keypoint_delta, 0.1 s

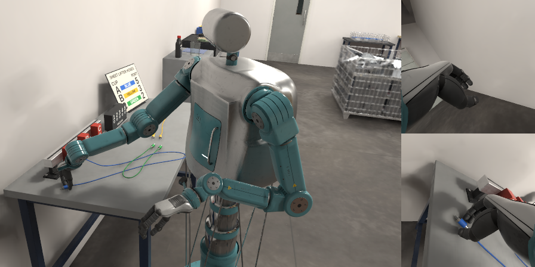R -500 778 1112, 0 100 0, -66 0 75, 25, tips 15 27 124, 21 66 125, 4 67 125. L -107 641 708, -53 82 -22, 54 53 66, 30, tips 15 -24 124, 21 -69 126, 4 -69 125. Base. Camera 1615, 3 42 91, 100 -6 0

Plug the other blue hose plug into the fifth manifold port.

R502503499490500504506499492t500505500i500496500m500495500 L500500500502502503498498497t500500500i500500500m500500500 B500500500
